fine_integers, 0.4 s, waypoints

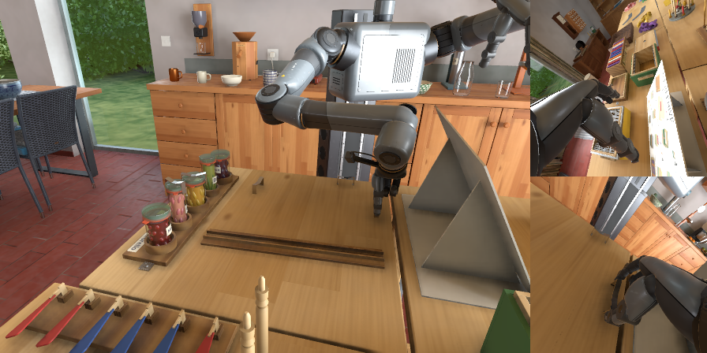R 465 -200 33, 0 -1 -100, -79 61 0, 37, tips 16 9 124, 27 81 125, 6 44 73, -13 40 65. L 589 -44 384, 0 0 -100, -100 0 0, 96, tips 17 13 122, 29 -106 123, 6 -107 125, -18 -107 121. Base. Camera 1136 -673 458, -88 22 -41, 25 97 0
46477,-19982,3305,13797,-28201,75,3708,1567,887,12380,2667,8107,12474,560,4383,7323,-1315,4038,6530,58874,-4415,38403,-22217,22212,-5,9600,1685,1264,12196,2906,-10599,12349,560,-10691,12459,-1799,-10702,12099,0,0,0

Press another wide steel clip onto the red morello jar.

46504,-20012,4490,13781,-28207,76,1962,2161,5809,10855,2267,3509,10670,560,4418,6900,-1317,4038,6110,58856,-4406,38415,-22217,22209,-11,9600,1684,1264,12196,2906,-10599,12349,560,-10691,12459,-1799,-10702,12099,1,0,-2
